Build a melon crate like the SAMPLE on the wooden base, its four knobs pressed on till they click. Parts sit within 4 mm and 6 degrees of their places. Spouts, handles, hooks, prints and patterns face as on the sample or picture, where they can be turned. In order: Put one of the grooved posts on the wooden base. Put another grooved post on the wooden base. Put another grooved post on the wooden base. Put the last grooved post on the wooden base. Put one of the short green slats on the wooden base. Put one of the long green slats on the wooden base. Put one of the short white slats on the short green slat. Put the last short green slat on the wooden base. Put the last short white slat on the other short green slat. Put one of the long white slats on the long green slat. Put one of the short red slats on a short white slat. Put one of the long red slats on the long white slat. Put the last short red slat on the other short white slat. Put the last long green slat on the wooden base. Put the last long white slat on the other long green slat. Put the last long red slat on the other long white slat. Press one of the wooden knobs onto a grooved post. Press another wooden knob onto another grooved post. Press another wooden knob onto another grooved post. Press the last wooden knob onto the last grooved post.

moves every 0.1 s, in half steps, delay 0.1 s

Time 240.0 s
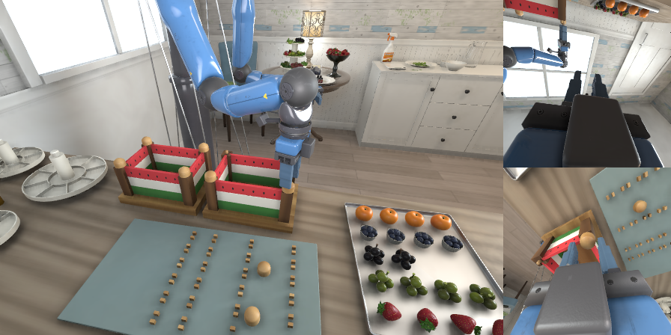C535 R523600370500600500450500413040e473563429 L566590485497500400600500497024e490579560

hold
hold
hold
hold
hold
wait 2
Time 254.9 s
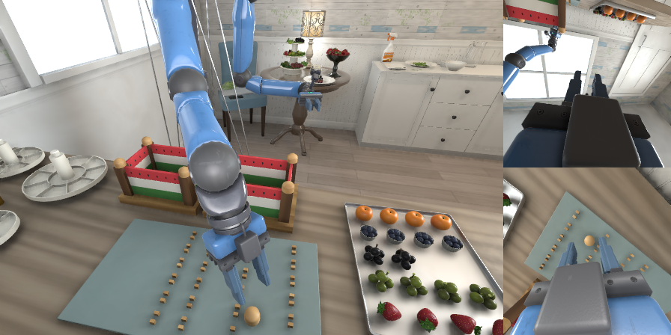C535 R499613307523592469419500441044e461552401 L566598485497500400600500497024e490586560

R500536500e500538500 L499536501e500538500
R500536500e500538500 L499536501e500540500
R500532500e500540500 L500534500e500540500
R500520500e500536500 L500522500e500534500
hold
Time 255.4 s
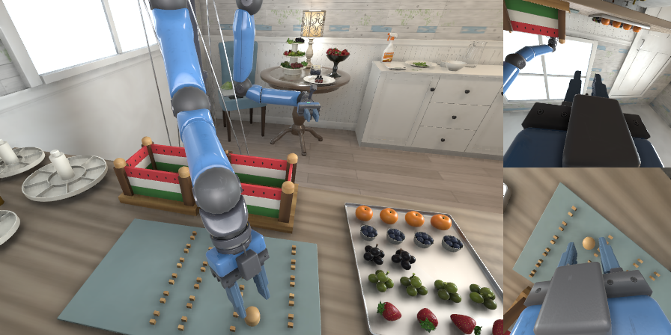C535 R499623306523592469419500441044e461563401 L566609485497500400600500497024e490597560

hold
hold
hold
hold
R499516501
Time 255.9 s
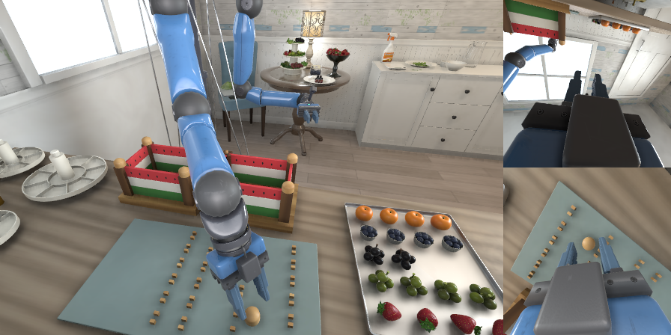C535 R499624307523592469419500441044e461565401 L565610485497500400600500497024e490599560

R499532501500502500500
R499544501
R499546501
R499538501
R500524500
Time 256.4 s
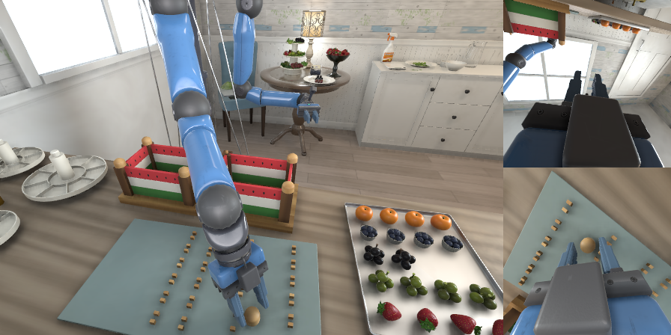C535 R498633307523592469418500442044e462564400 L566610485497500400600500497024e490599560

R500512500
hold
hold
R499498501501500501460
R499500501501500501460
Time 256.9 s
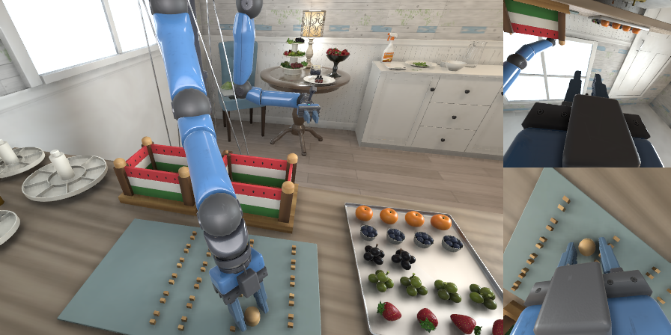C535 R498637307523592469418500442044e462562399 L566610485497500400600500497024e490599560

R501500501500500500460
R501500501
R500500500500500500464
hold
hold
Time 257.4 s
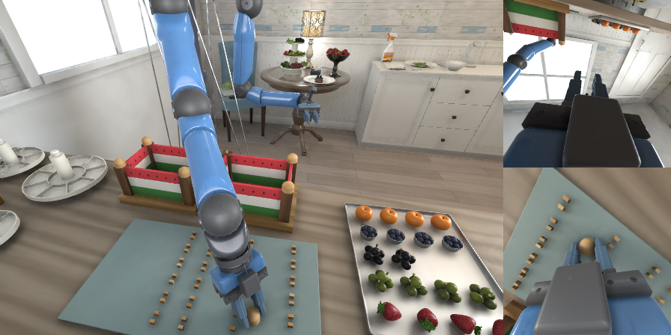C535 R499637307522592469418500442030e462562399 L566610485497500400600500497024e490599560

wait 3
R500494500 L500494500
R500482500e500486503 L500482500e503484500
R500466500e499468501 L500468500e501466499
R500452500e500462503 L499456501e501458499
R499450501e499466504 L499450501e500460500
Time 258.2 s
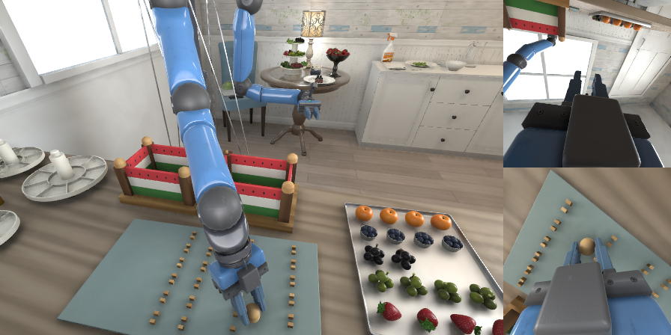C535 R499630307522592469418500442030e462557399 L566603485497500400600500497024e490593560

R499454501e500466503 L499454501e500462500
R500460500e500462500 L500460500e501462499
R500464500e500460500 L500464500e503462500
R501464501e500460500 L500464500e503460500
R501472501e501454496 L500472500e504460499
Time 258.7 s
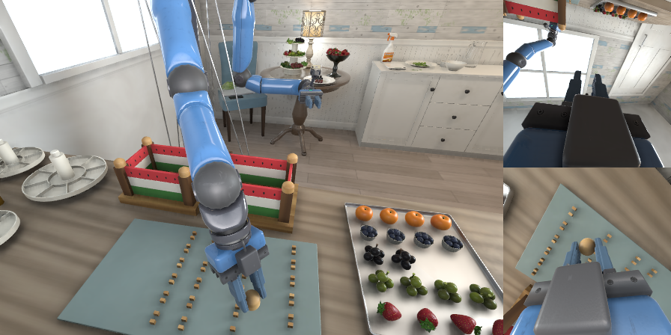C535 R498619307522592469418500442030e462549400 L565593485497500400600500497024e490584561

R500488500e501470496 Le504476499
Re500492500
L500498500
hold
hold
